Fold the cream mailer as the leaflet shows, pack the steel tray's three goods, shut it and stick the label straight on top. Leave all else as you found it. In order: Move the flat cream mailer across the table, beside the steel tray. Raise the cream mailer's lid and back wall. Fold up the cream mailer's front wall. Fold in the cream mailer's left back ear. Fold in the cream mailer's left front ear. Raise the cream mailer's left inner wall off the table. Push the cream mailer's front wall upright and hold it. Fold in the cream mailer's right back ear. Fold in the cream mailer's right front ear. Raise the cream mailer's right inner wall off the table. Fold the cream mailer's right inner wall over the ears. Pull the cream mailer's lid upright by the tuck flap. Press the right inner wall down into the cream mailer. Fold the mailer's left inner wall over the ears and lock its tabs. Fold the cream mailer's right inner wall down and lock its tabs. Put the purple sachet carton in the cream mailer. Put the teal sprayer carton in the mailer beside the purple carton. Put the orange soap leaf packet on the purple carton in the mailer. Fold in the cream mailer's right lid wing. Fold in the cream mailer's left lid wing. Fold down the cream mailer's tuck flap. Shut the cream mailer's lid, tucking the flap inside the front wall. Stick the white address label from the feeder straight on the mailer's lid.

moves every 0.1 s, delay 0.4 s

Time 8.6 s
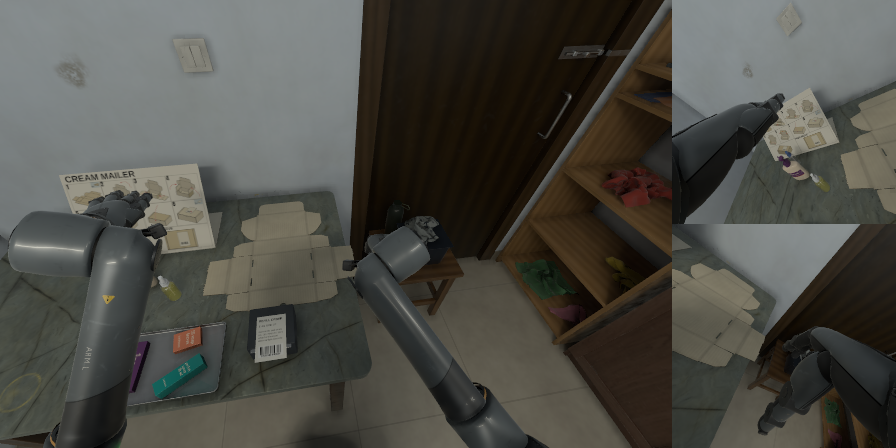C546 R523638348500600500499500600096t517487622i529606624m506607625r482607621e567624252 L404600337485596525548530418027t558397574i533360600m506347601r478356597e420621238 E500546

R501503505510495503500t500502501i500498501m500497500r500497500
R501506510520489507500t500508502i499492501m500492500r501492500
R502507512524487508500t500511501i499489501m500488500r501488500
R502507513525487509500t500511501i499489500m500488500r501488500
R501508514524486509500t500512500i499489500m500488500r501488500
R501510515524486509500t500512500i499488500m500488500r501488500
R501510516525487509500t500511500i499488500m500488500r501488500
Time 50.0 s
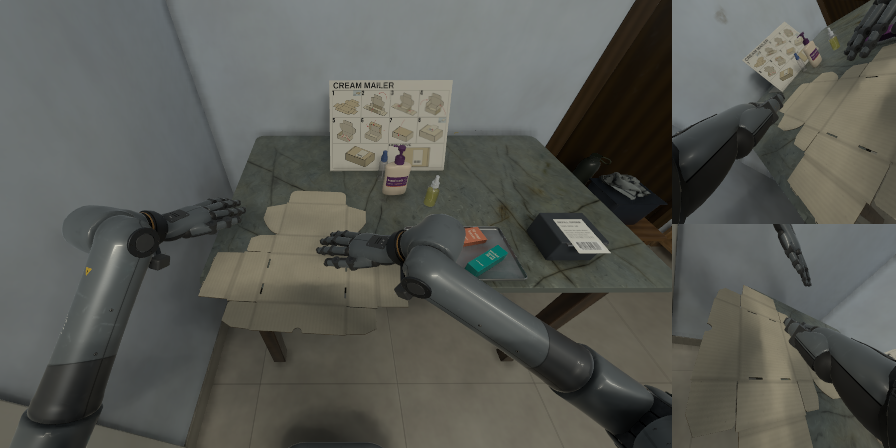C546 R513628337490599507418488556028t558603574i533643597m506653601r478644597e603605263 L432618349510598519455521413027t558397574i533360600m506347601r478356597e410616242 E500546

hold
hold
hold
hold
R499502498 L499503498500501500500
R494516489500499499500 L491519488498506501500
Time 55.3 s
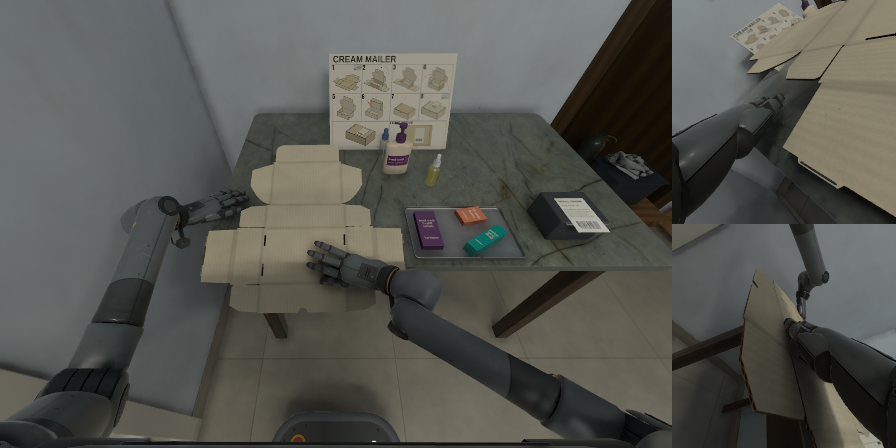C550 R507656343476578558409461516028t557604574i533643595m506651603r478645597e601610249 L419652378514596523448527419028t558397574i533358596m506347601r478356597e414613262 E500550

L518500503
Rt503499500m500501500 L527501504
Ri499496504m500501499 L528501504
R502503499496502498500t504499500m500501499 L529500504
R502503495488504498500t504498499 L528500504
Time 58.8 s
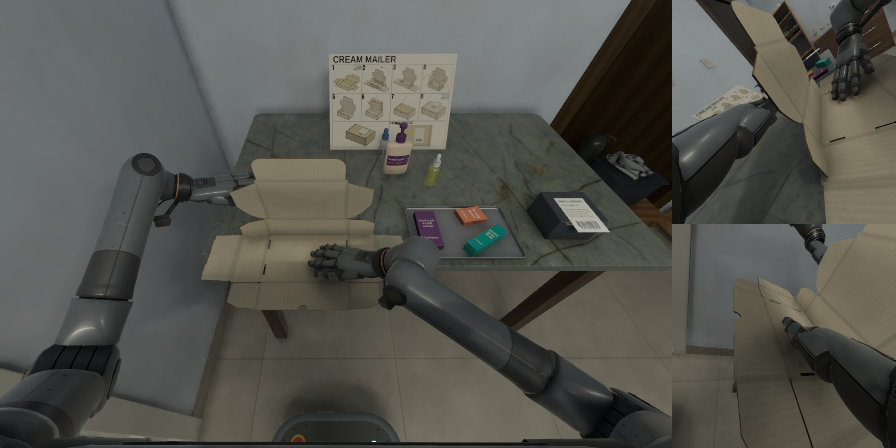C550 R506651331481598498418485555026t559603574i533638602m506651603r478643598e598611256 L442627367534593516415537462028t558397574i533357596m506347601r478356597e410608267 E500550

Rm500491508r501490510 L500513473t503502500
Rt499500500 L501514477
Rm500493507 L501516478t501501501
Rr501491509 L500514483t502501500
L500508492t502501500
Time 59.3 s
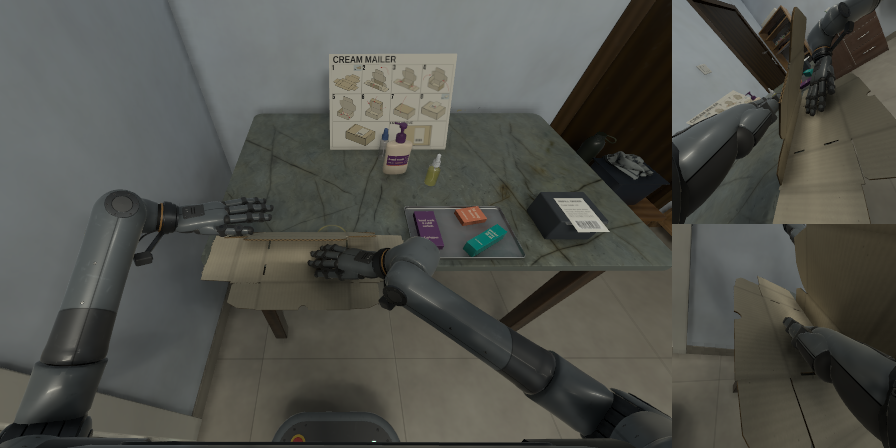C550 R506651331481598498418485555027t559603574i533640600m506652602r478643598e598611256 L442628346534593516415537462028t559397573i533357596m506347601r478356597e408614246 E500550

L500497509t502501500
L500484529
Rr501491509 L499480543t504501500
L499483549t502500500
Rm500493508 L497491551t503501500
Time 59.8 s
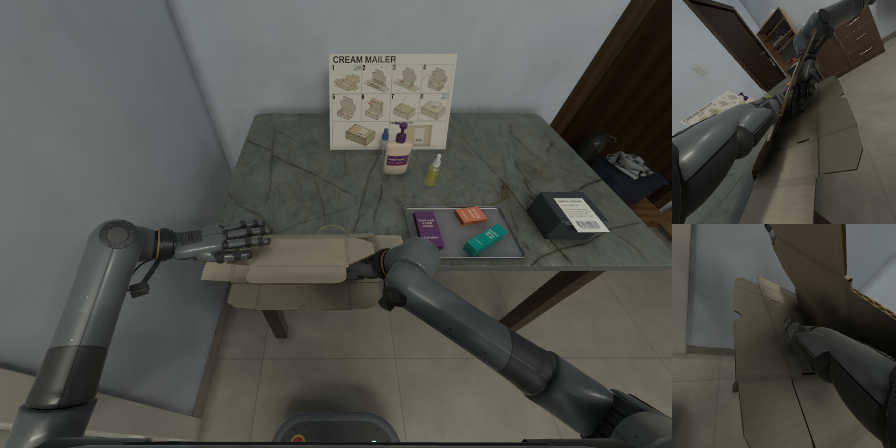C550 R506652331481598498418485555027t558603574i533640600m506653601r478644597e598611255 L443634336534593515416538462028t556396574i533357596m506347601r478356597e409615237 E500550

L495499551t501500500
L488505547
Rm500493507 L475510540t499500500
Rm500494506 L467513528501495500500
L467513513501488500500t498499500
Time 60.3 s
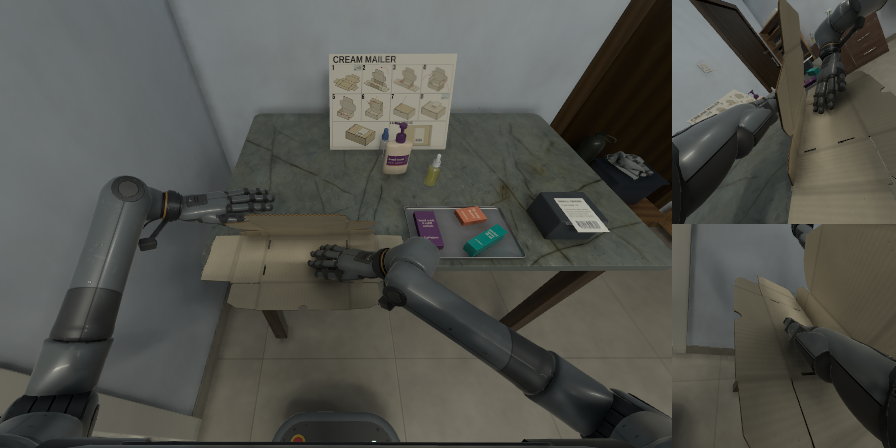C550 R506652331481598498418485555027t558603574i533640600m506653602r478644597e598611256 L441626359534593515415537463029t560398574i533357596m506347601r478356597e408609263 E500550

Rm500493507r501492509 L469512500501481500500
L472511491501475500500e500520462
Rr501491509 L476510488501473500500
Rr501492508 L479510488501473500500t500501500
L484508491500480500500t500501500
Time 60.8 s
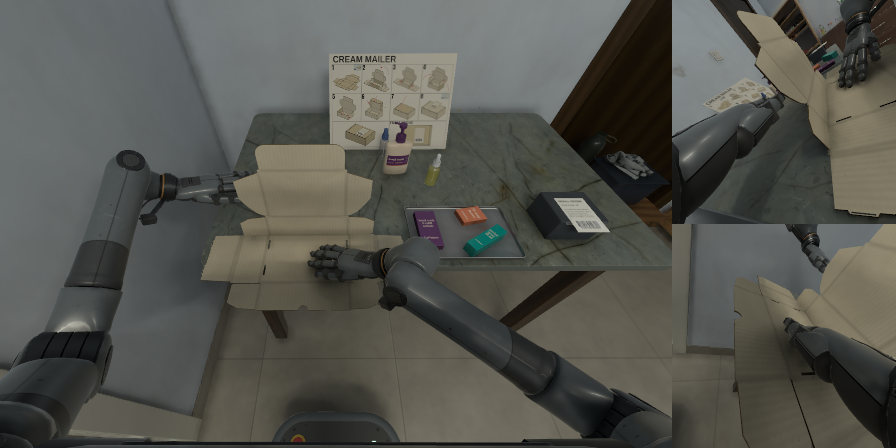C550 R506652331481598498418485555027t558603574i533640600m506653601r478644597e598611255 L429631374534592518419538456029t559397574i533357596m506347601r478356597e408604271 E500550

L493504496500491500500t499500500
hold
hold
hold
Rr501492508
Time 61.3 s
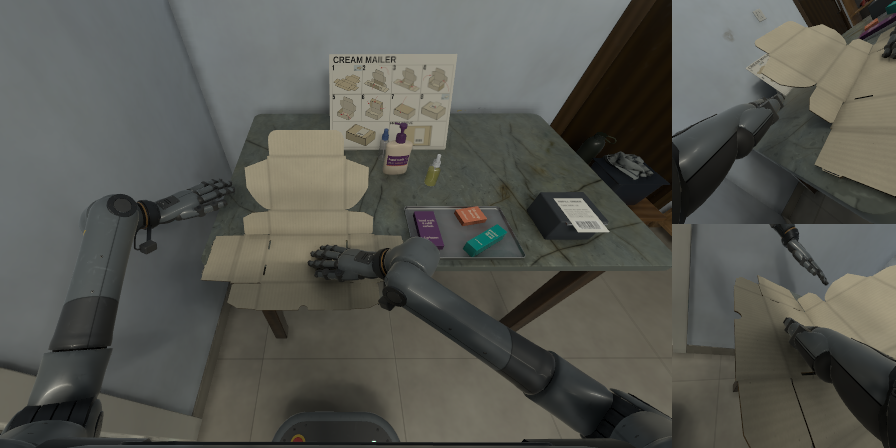C550 R506652331481598498418486556027t558603574i533640600m506653601r478644597e598611256 L416635368522592532448539424029t558397574i533357596m506347601r478356597e410614251 E500550

L500502502
L500503503
hold
hold
Rm500493508
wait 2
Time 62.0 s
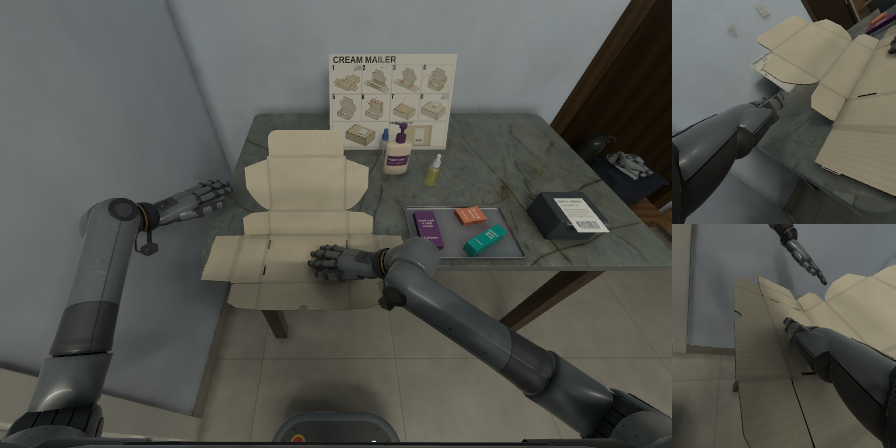C550 R506652331481598498418486555027t558603574i533640600m506653601r478644597e598611256 L416636368522592532448539424028t557397574i533357596m506347601r478356597e410614251 E500550

R502511499
R502511501i500500499m500493507 B498500500
R502511502 B497500500
R502511503i500500499 B496500500
R502511504i501504495 B494500500
R502511506i501505494 B493500500
R502511507i501505493m500493508 B492500500
R502511508i500503496 B491500500
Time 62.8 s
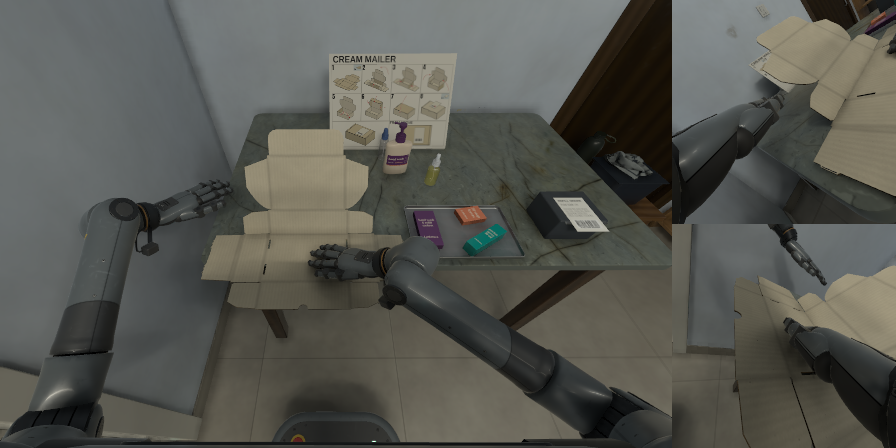C550 R506652332481598498418485555027t558603574i533639601m506653601r478644597e597611256 L416636368522592532448539424028t557397574i533357596m506347601r478356597e410614251 E500550

R502511509i500500499 B490500500
R502511510m500493507r501491508 B489500500
R502511511i500500499m500494507 B488500500
R502511511i500500499m500493507 B487500500
R502511512i500504495r501492508 B487500500
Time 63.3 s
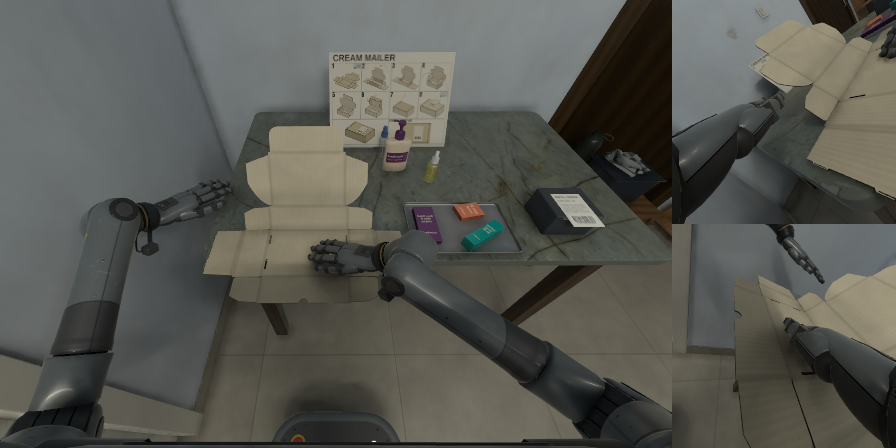C550 R506652336481598498418485555028t558603574i533641599m506653601r478644597e596610260 L416636368522592532448539424028t557397574i533357596m506347601r478356597e410614251 E500550

R502511513i501504494m500494506 B486500500
R502511514i501504494m500493508 B485500500
R502511514 B484500500
R502511514i500500499m500492508 B484500500
R502511515 B484500500
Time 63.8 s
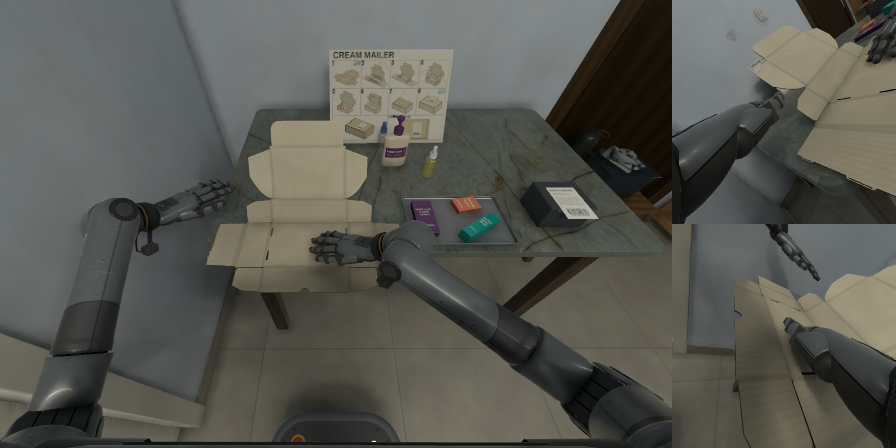C550 R506652343481598498418485555027t558603574i533640600m506653601r478644596e594609265 L416636368522592532448539424028t557397574i533357596m506347601r478356597e410614250 E500550

R502512515i500500499 B484500500
R502512515i500503497r501492509 B483500500
R502512515 B483500500
R502511515i500503496 B484500500
R502512515i500503496m500492509r501491510 B484500500
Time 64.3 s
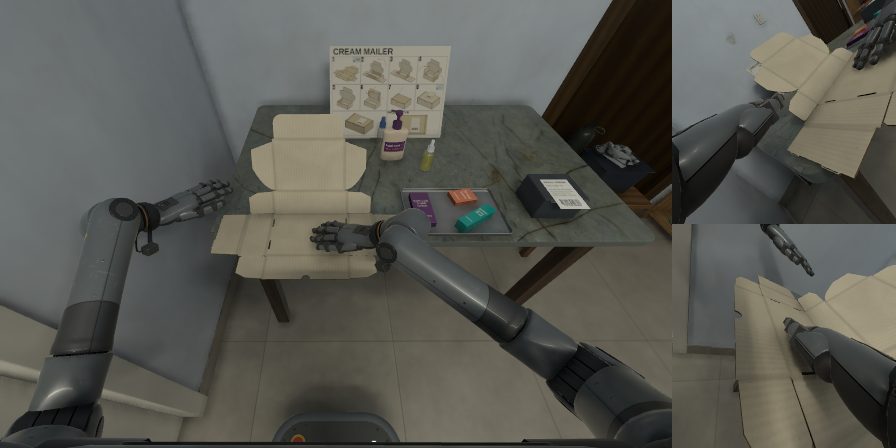C550 R506652351481598498418485555027t558603574i533639601m506653601r478644596e592608271 L416636368522592532448539424028t557397574i533357596m506347601r478356597e410614251 E500550

R502512515 B483500500
R502512514i500503497 B484500500
R502512514m500491509 B484500500
R501512514i500502497r501491509 B485500500
R502512513i500501499 B486500500
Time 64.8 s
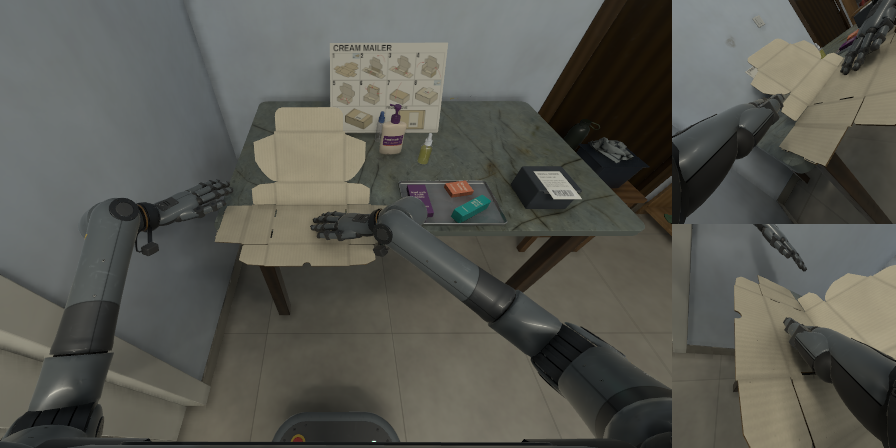C550 R506652361481598498418485556028t558603574i533641599m506654600r478645596e587606277 L416636368522592532448539424028t557397574i533357596m506347601r478356597e410614250 E500550

R502512512i500499501m500491509 B486500500
R502512511m500491509r501490509 B486500500
R502512510i500499501 B487500500
R502513509 B489500500
R502513508r501490511 B490500500
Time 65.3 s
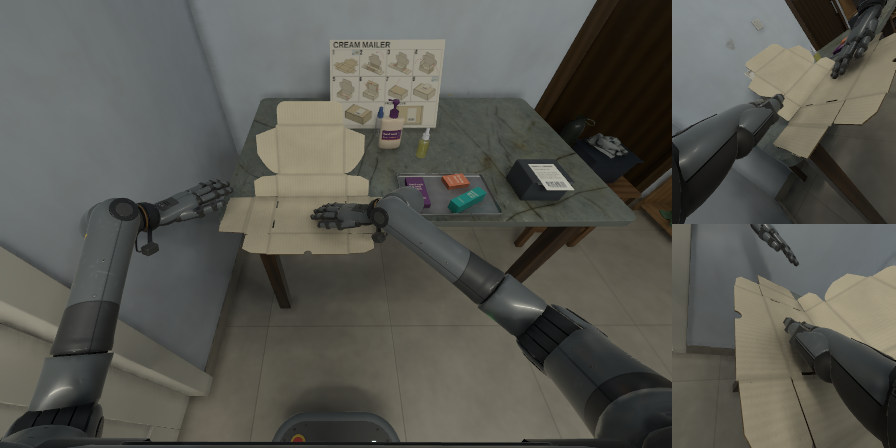C549 R506651369481598498418485556029t558603574i533644595m506653601r478644597e584604283 L416636368522592532448539424028t557397574i533357596m506347601r478356597e410614252 E500550

R502513507m500491510r501489511 B491500500
R502513506r501490511 B491500500
R502513505r501490510 B492500500
R502513504 B494500500
R502513503493499495500m500491509r501490510 B495500500
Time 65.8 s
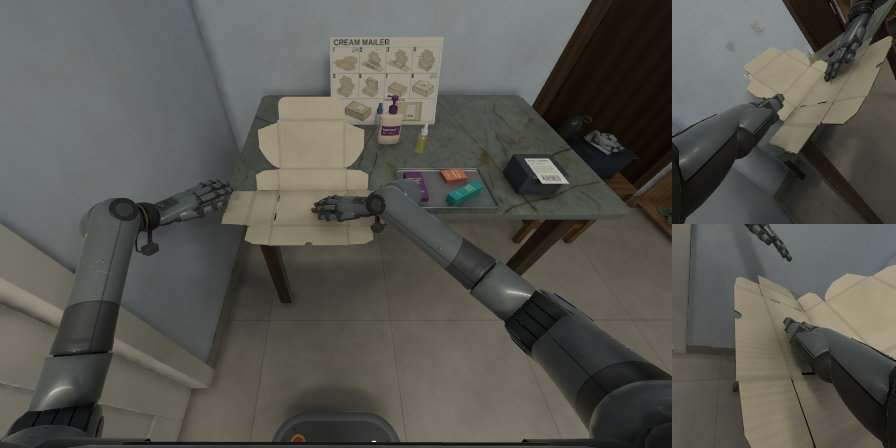C550 R506651375481598498418485556029t558603574i533643597m506653601r478644596e580602288 L416636368522592532448539424028t557397574i533357596m506347601r478356597e410614251 E500550

R502513501 B496500500
R502513499
R502513498m500491509
hold
hold
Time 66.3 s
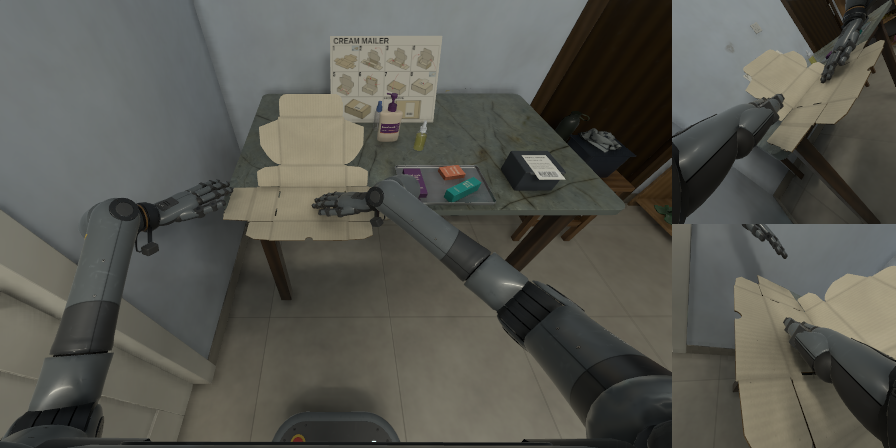C550 R506651379481598498418485556029t558603574i533643597m506653601r478644597e578600291 L416636368522592532448539424028t557397574i533357596m506347601r478356597e410614251 E500550

R500492502500500500500 L511506486501504499500
R499483501498501500500 L522510469502508498500
R494477495487508499500m500496503r501496503 L527510462502509497500i500501500
R490474490478515500500m500506494r499506494 L527509461502509497500
R486475489474519501500m500508492r499508492 L527510462502510497500
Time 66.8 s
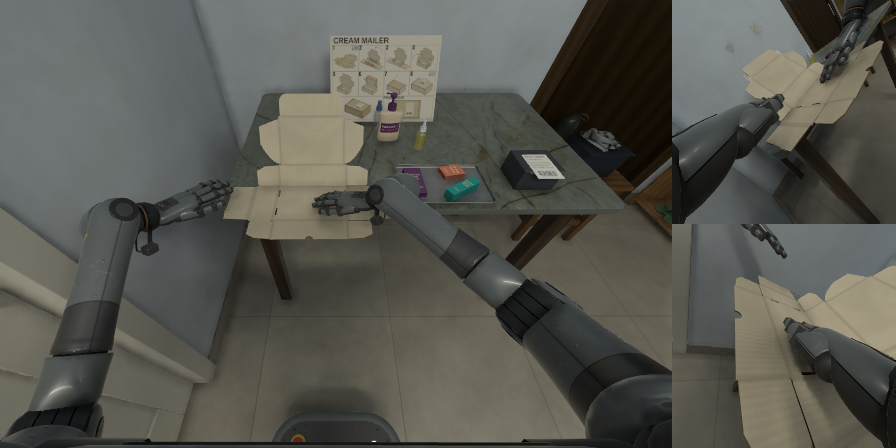C550 R506650380479598500418483555026t558603574i533643597m506649606r479640602e579601290 L418637365523592532446540426028t557397574i533357596m506347601r478356597e411614248 E500550

R486477491472521502500r499507493 L527511464502510497500
R485478495472522502500m500503497 L528511463502510497500i500500501
R487481499474520502500 L528511463502509497500
R490488500481515502500 L527513468502509497500i500500501
R494498501488509501500 L528518473501508498500
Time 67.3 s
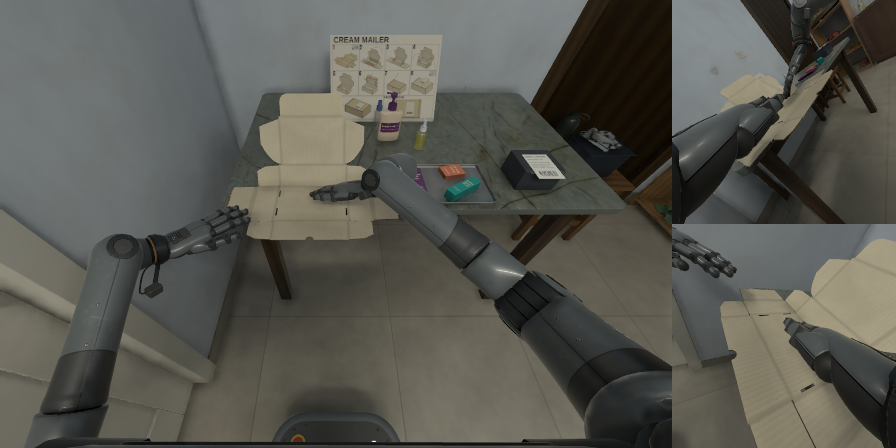C550 R500637374473591470437507577028t558603574i533643597m506652603r478643599e575597294 L433642345533589532436545438028t557397574i533358596m506347601r478356597e415618230 E500550

R497507501494504500500 L529526484e516504489
R499512501 L531534493500501499500
R500515500 L532537498i500500499
R500514500 L531538500
R501512499 L529534504
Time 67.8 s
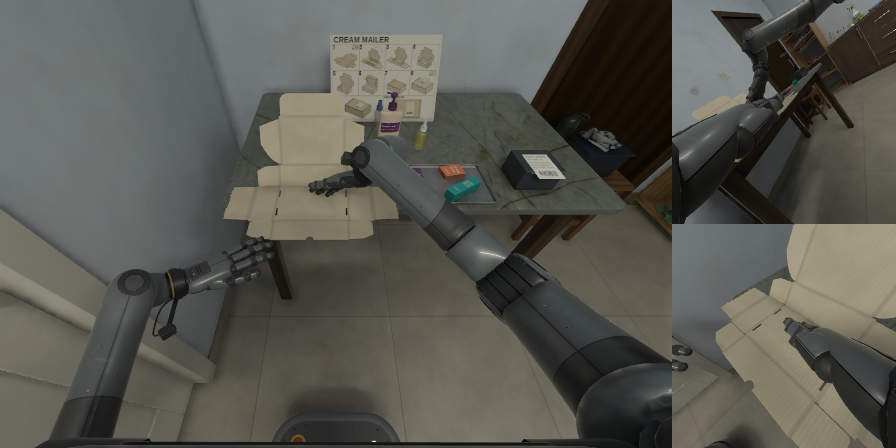C550 R495632373462578450456532584029t558603574i533643597m506653601r478644597e570594298 L447650330540587530430549449028t557397574i533357597m506347601r478356597e420618219 E500550

L529529509
L527516518
L525504526e498503524
Rr500498503 L524499529e496502527
L522499527
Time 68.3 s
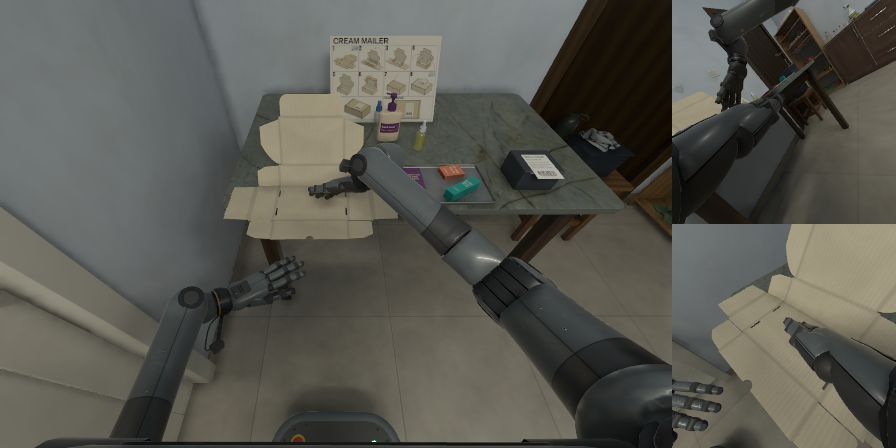C549 R494636374461579453456529585029t558603574i533643597m506653601r478645596e569596298 L464669331541586529430550449028t557397574i533358596m506347601r478356597e429621221 E500550

Rr500497503 L514499517
Rr500499501
Rr500499501 L500500501
Rr500497503
R501508500
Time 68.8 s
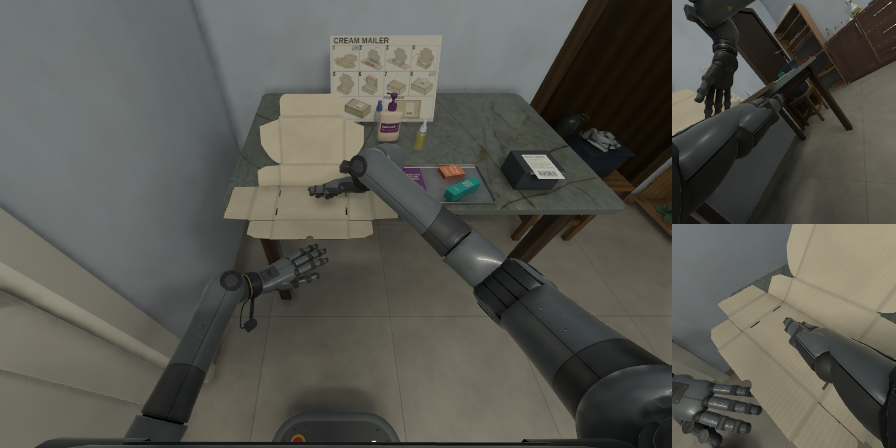C550 R494636374461580454456529585029t558603574i533643597m506653601r478646596e569596297 L477671344541587529430550449028t557397574i533358596m506347601r478356597e431623233 E500550

R501511500r500496504
R501513500r500496505
R501514499
R502515500 L500502502
R502515500
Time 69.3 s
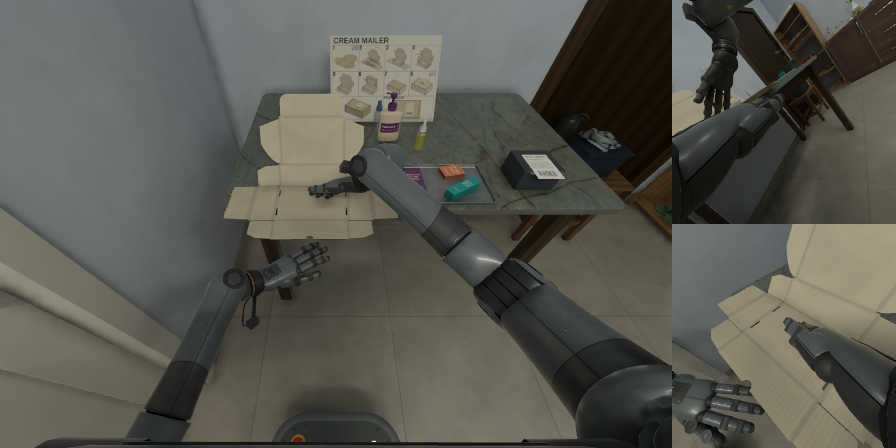C550 R494636374461580454456528586029t558603574i533643597m506653601r478645596e569596298 L477671344541587530430550449028t557397574i533358596m506347601r478356597e432624234 E500550

R502516500r501496505
hold
R502516500r501496505
R502516500r500496504
R502516500
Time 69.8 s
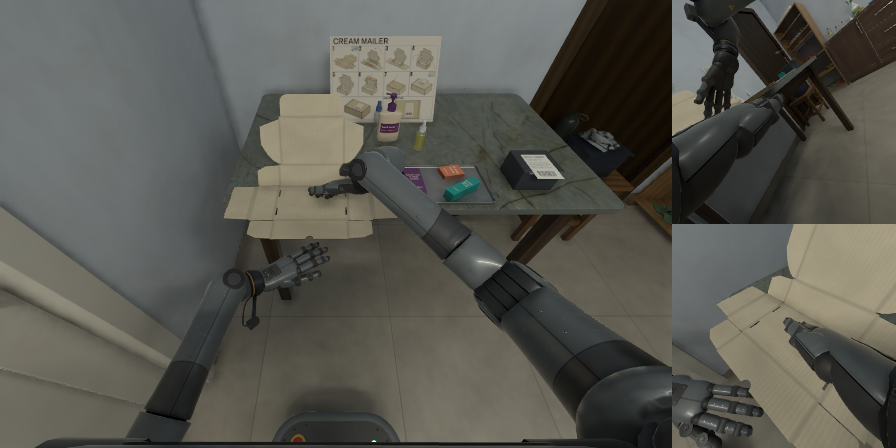C549 R494637375461581456457526586029t558603574i533643597m506653601r478645596e569597297 L477671345541586530430550449028t557397574i533358596m506347601r478356597e432624235 E500550

R502516500
Rr501493507
hold
Rr501493508
L500501503
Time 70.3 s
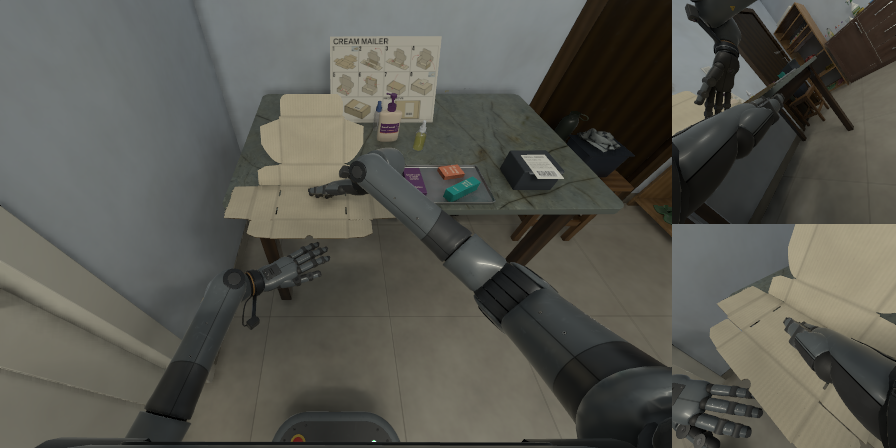C549 R494637375461581457457525587029t558603574i533643597m506653601r478647594e569597297 L477671345541586530430550449028t557397574i533358596m506347601r478356597e432624235 E500550

R502515497r501493508 L504495504
R502515495 L509489506
Rr501492509 L510486506
R503514496r501489512 L508484505
Rr501488513 L504483504
R502514496r502487514 L501481505r500499499
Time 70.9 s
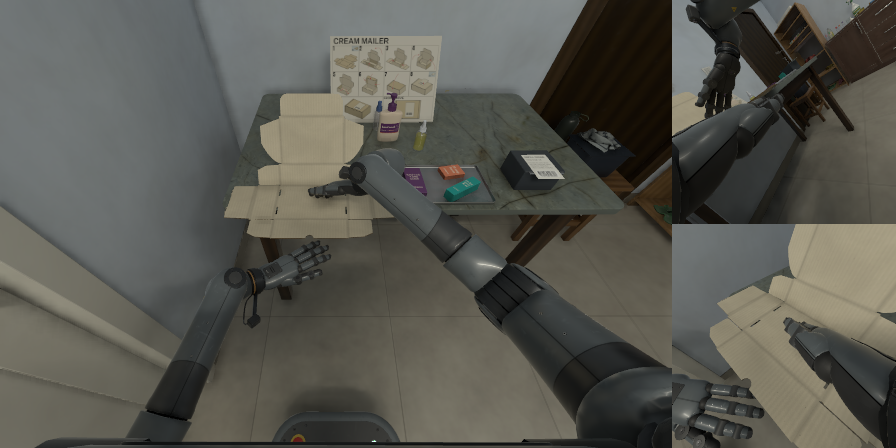C549 R494638374461582457457525587029t558603574i533643597m506653601r478647593e570597297 L479669345541586530430550449028t557397574i533358596m506347601r478356597e432624235 E500550

R502514495r502487515 L500480508
Rr502486516 L500481511r500497496
Rr502485517 L500483514
R502513496 L500485516500500500500r499495495
Rr502483518 L500488519r499495495
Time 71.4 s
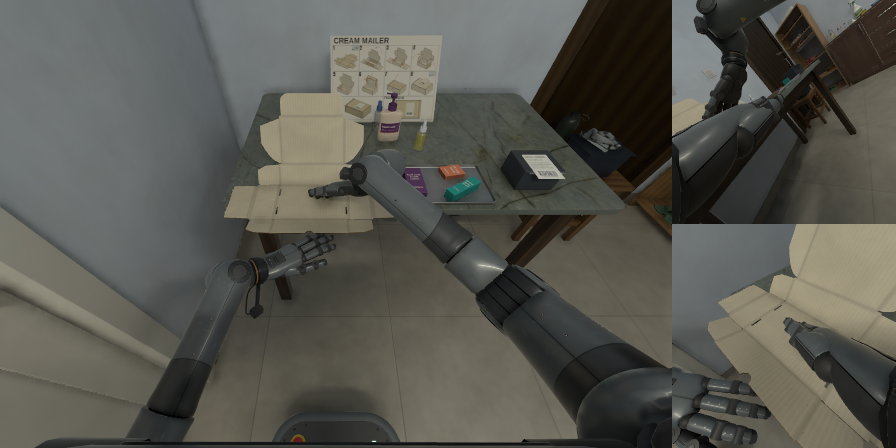C550 R494638374461581457456525586029t558603574i533643597m506653601r478648591e570598296 L481659346540587529430550449028t557397574i533358596m506347601r478359600e432624235 E500550

Rr502482518 L500491522r499494493e504500519
Rr502481518 L500494523r499495494
Rr502481519 L500497523r499494493
L500501523r499493492
Rr502481518 L499505523r499494492
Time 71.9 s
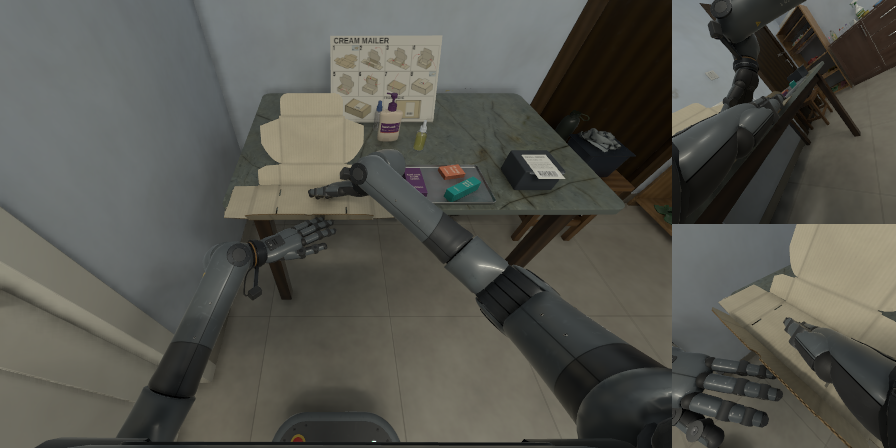C549 R494638373461581457456525586029t558603574i533643597m506653601r478648592e570598296 L481651354541587529430550449028t557397574i533358596m506347601r479359601e431623241 E500550

Rr502480519 L499509522
Rr502479520 L499512520
Rr502478520 L499509513r500500499
L499504503r500500499
Rr503477521 L499497485r500500499
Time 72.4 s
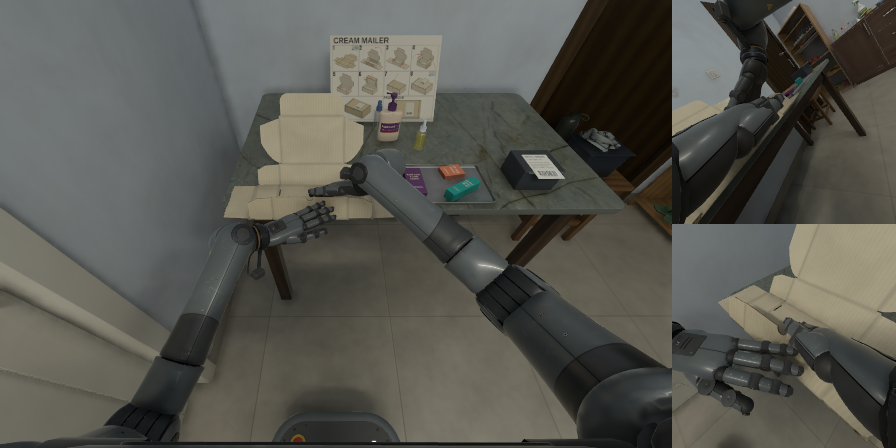C550 R494637374461582457456525586029t558603574i533643597m506653601r478647593e570598296 L481651365541586529430550450028t557397574i533358596m506347601r478353594e432622254 E500550

R502514494490500499500r503476521 L499493469r500501499
R502515495r503476521 L497499461r500498495
Rr503475521 L492506461r500500499
R501515496r503475521 L480507468r500499497e493500466
R501515496r503475521 L470504475r500500499
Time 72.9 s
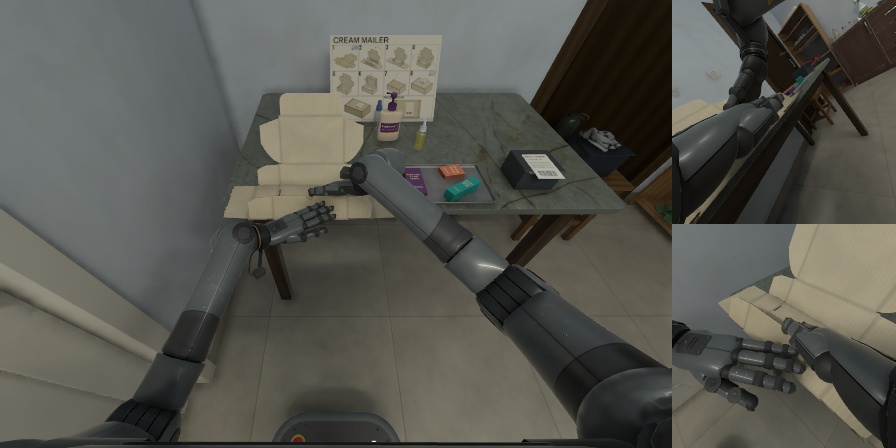C550 R494637374461582457456524586029t558603574i533643597m506653601r478647594e570598296 L481651363541586530430551450028t557397574i533358596m506347601r478355596e432622253 E500550

Rr503475520 L479502487r500501500
R501516495 L492503497
Lr500501500
Lr500496495
hold
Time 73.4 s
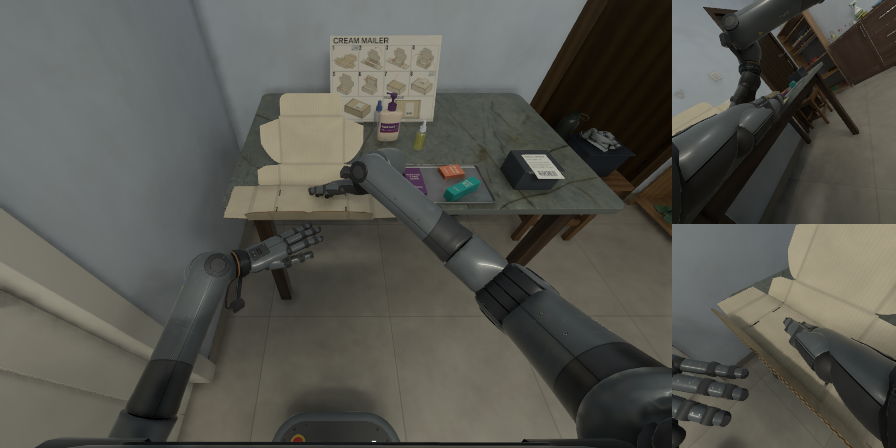C549 R494637375461582458456523587029t558603574i533643597m506653601r478644597e570597296 L472652345540587530430550449028t557397574i533358596m506347601r478358600e429623234 E500550

hold
Rr503477519
L499501501
hold
hold
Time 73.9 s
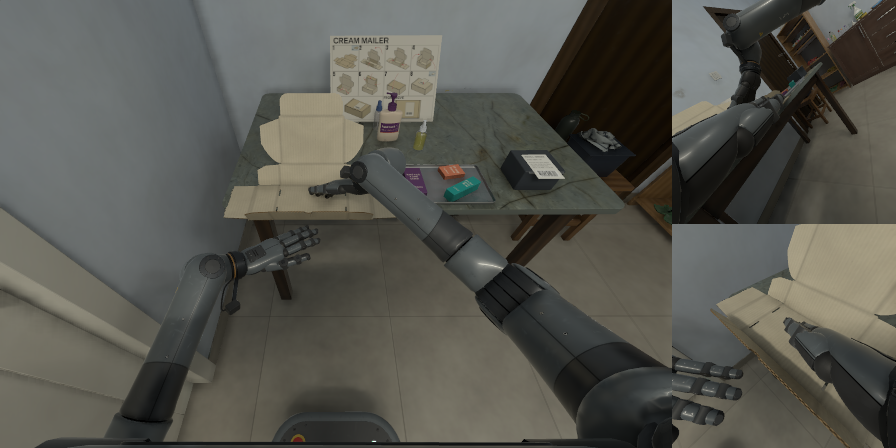C550 R494637375461582458456523587029t558603574i533643597m506653601r478644598e570597296 L472652345540587529430550449028t557397574i533358596m506347601r478359601e428623233 E500550

Rr502478518 L500502502
hold
L491494502495497498500
Rr502478517 L476481502486491496500
L466473503480488494500
L463469505478487493500
